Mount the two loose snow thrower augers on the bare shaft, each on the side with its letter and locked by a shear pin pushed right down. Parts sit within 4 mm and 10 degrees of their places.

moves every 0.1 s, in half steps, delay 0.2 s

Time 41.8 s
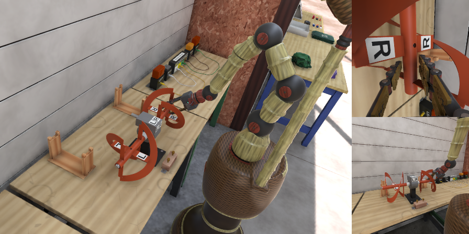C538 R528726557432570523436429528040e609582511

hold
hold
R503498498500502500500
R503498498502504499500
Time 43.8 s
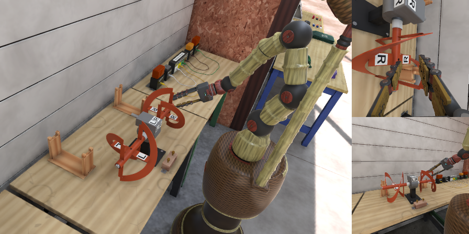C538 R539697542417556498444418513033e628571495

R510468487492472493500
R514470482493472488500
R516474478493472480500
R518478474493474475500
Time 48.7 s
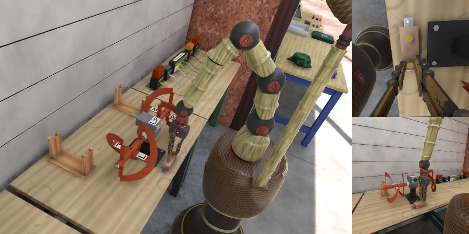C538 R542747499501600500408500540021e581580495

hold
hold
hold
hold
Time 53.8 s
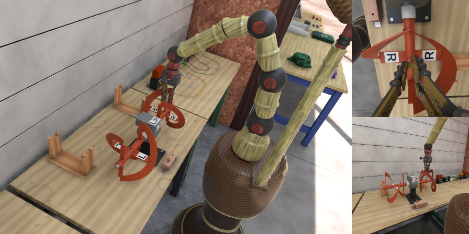C538 R522705546501600500408501540012e597571508

R503510500
R503510500
R503512500
R504514499
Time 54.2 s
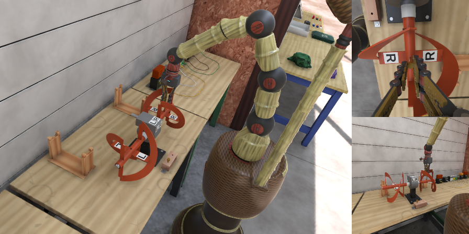C538 R523708546501600500408501540012e596572509

R503516498
R503510498
hold
R504502499500500500500
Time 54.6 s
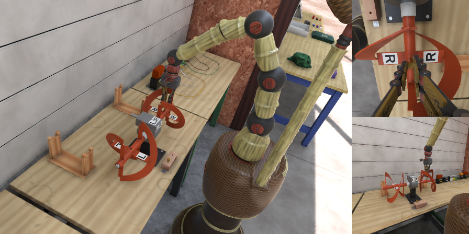C538 R523710546501600500408500540012e595572509

hold
R504504499
R504510499
R503520498
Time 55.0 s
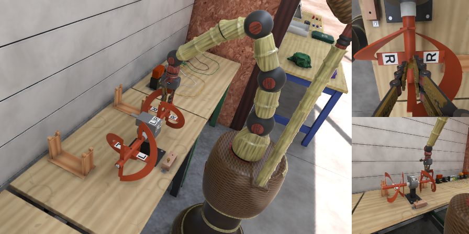C538 R523710546500600500408500540012e595572509

R503526498
R504528499
R504526499
R504522499
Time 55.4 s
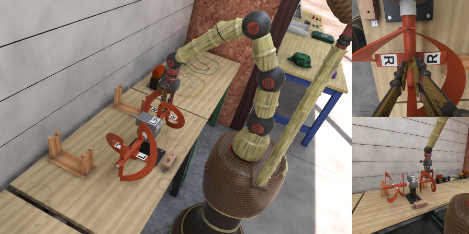C538 R523715546501600500408500540012e592574510

R506518498
R504516499
hold
R503508498
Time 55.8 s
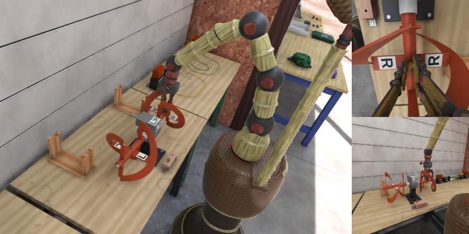C538 R523718546500600500408500540012e591575511

hold
hold
R503504498
R502502499500500500510
R502500499500500500509
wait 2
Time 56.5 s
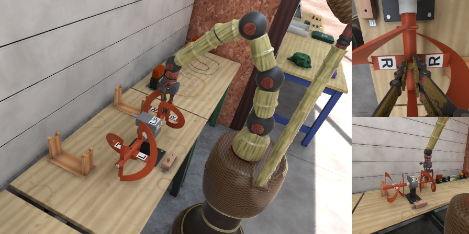C538 R523718546501600500408500540012e590575511

hold
hold
hold
hold
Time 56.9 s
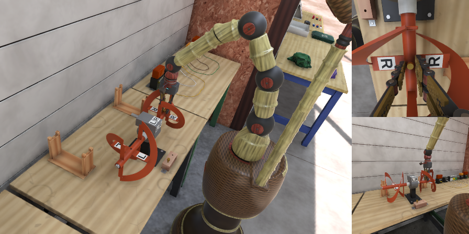C538 R523718546501600500408500540021e590575511

R503478500
R503454500
R502426499
R503408498
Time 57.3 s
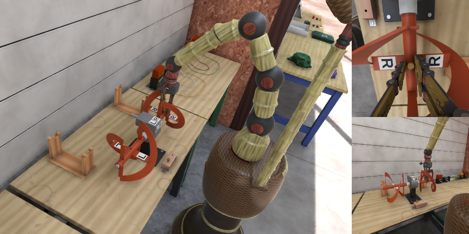C538 R523716546501600500408500540021e593574510

R502396496
R502392493
R504394479
R511402461
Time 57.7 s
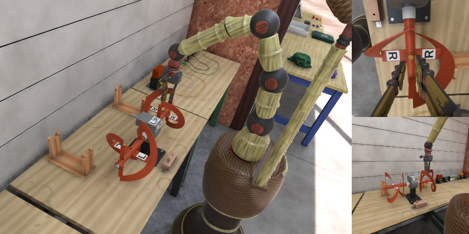C538 R523696546500600501408500540021e604568504

R516422435
R520446414
R525476401
R525494395
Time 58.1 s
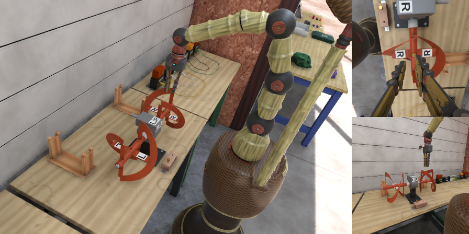C538 R525677536500600501408500540021e616564496

R524508393
R525516395
R525526398
R525534401
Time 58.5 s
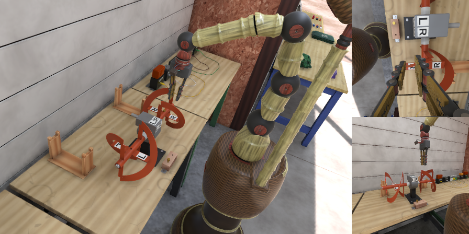C538 R530677513500600502408500540021e625564491

R522550410
R519568423
R514586439
R510598457
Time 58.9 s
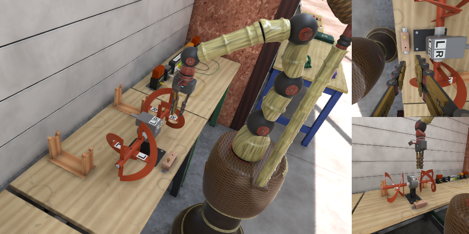C538 R534686493501600502408500540021e625564490

R507606477
R504608492
R502610499
R501608502
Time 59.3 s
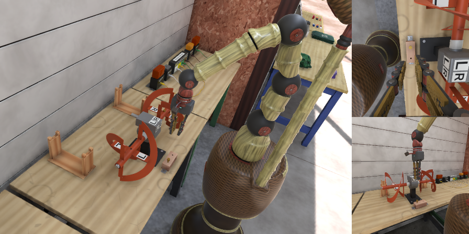C538 R536707485501600501408501540021e611567489

R502602503
R502594503
R502570503
R502544503
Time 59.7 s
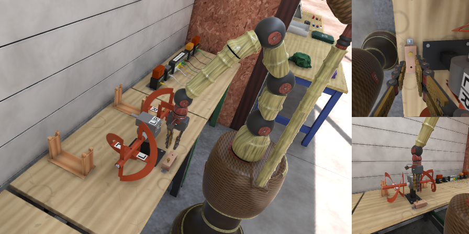C538 R535726485501600501408501540021e597572488

R504520502
hold
hold
R501498502
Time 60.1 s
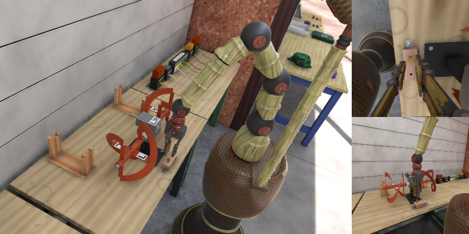C538 R535738485501600501408501540021e588577488

hold
hold
R502498503
hold
hold
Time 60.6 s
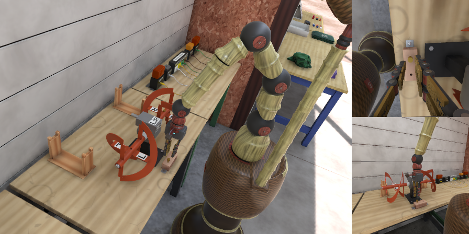C538 R535738485501600501408500540021e588577488

hold
R504512502
R504528502
R501534502
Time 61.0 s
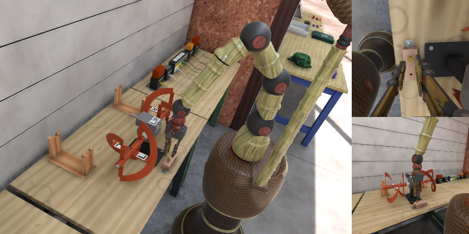C538 R536739485501600501408500540021e587578488

R501528502
R504524502
R503518500
R503510500
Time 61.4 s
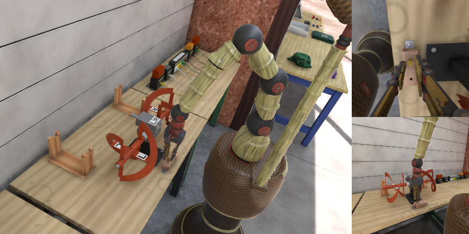C538 R536746485501600501408501540021e581582487

hold
hold
R501496502498500501479
hold
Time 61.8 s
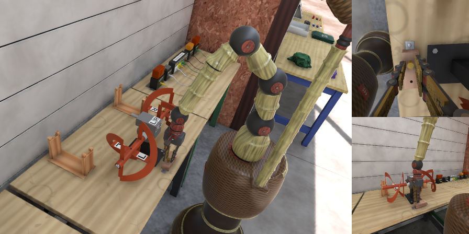C538 R536748485501600501408500540021e579583487

R501498502500500500500
hold
hold
R504496502
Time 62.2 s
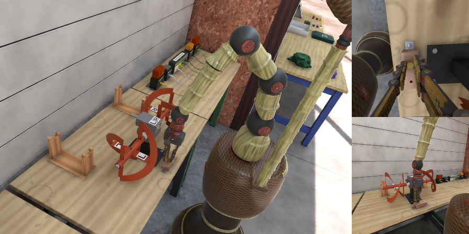C538 R536748485501600500408500540013e579583487

hold
hold
hold
hold
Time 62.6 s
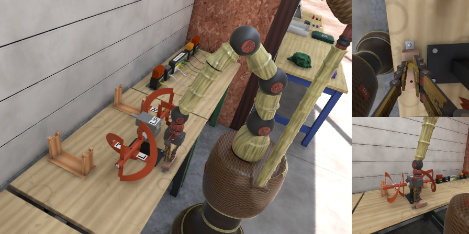C538 R536747485501600500408500540012e580582487

R501478502
R501454502
R503430500
R503416500
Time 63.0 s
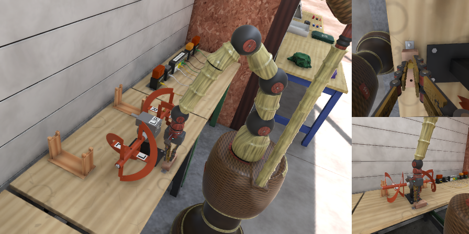C538 R535743485501600500408500540012e584580488

R501400502
R501390502
R501384502
R501384502
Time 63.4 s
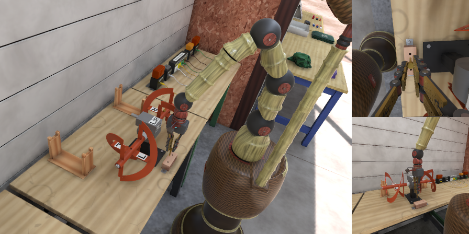C538 R535723485500600500408500540012e601571488

R497384500
R489386496
R477390490
R463394485
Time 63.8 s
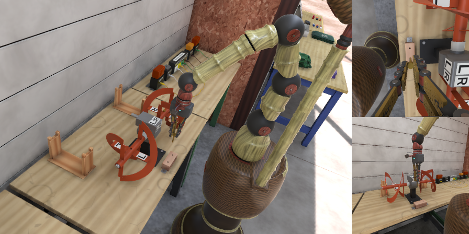C538 R534699485500600500408500540012e619566489

R444406480
R429418474
R416436469
R408452465
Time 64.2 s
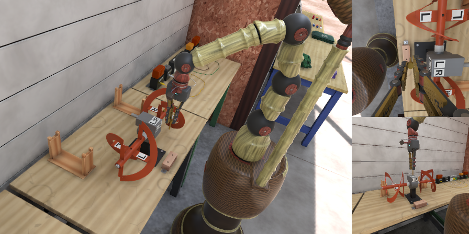C538 R525681481500600501408500540012e620565489

R401472463
R400488461
R405518465
R416546469
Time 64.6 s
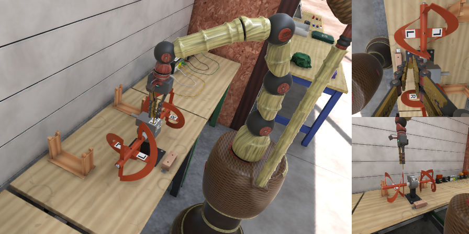C538 R502672472502600501408501540012e600568485

R440578478
R465596487
R488604494
R500596500
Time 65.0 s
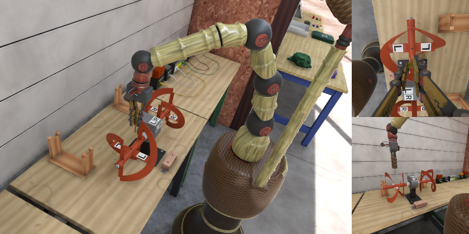C538 R488688466502600501408501540012e583575482

R505574504
R502546503
R502522503
R504506502
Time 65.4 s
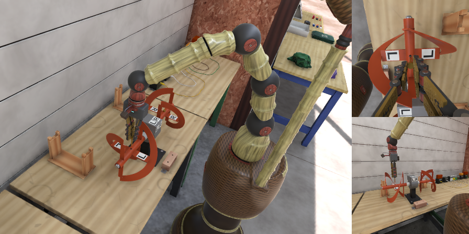C538 R487703466501600500408501540012e578579481

hold
hold
hold
R503502500
